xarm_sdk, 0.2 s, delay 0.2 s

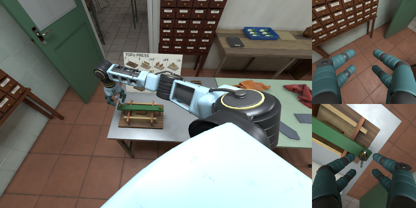R 572 -163 184, -2 0 -100, 21 98 0, 33, tips 19 -25 131, 19 25 131, -19 25 131, -19 -25 131. L 490 450 399, 78 11 -62, 14 -99 0, 34, tips 19 25 131, 19 -25 131, -19 -25 131, -19 25 131. Base. Head -42 55. Camera 107 -47 758, 42 -38 -82, -67 -74 0
right.set_servo_cartesian([572.0, -163.1, 184.4, -180.0, -1.2, 167.6])
right.set_gripper_position(252)
right.move_thumb(18.6, -24.7, 131.0)
right.move_index(18.6, 24.6, 131.1)
right.move_middle(-18.6, 25.2, 131.2)
right.move_ring(-18.6, -24.7, 131.0)
left.set_servo_cartesian([489.8, 450.1, 399.2, 179.7, -52.0, 8.4])
left.set_gripper_position(258)
left.move_thumb(18.6, 25.0, 131.3)
left.move_index(18.6, -25.1, 131.2)
left.move_middle(-18.6, -25.1, 131.2)
left.move_ring(-18.6, 25.1, 131.2)
base.move(0.0, 0.0, 0.0)
head.move(-42.3, 55.3)

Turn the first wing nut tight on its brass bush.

right.set_servo_cartesian([571.4, -166.0, 179.8, -180.0, -0.3, 172.9])
right.set_gripper_position(255)
right.move_thumb(18.6, -24.9, 131.1)
right.move_index(18.6, 24.9, 131.2)
right.move_middle(-18.6, 24.7, 131.4)
right.move_ring(-18.6, -24.6, 130.9)
left.set_servo_cartesian([490.1, 450.4, 398.9, 179.8, -52.1, 8.3])
left.set_gripper_position(255)
left.move_thumb(18.6, 24.5, 131.3)
left.move_index(18.6, -25.5, 131.4)
left.move_middle(-18.6, -25.5, 131.4)
left.move_ring(-18.6, 25.5, 131.4)
head.move(-42.2, 55.3)
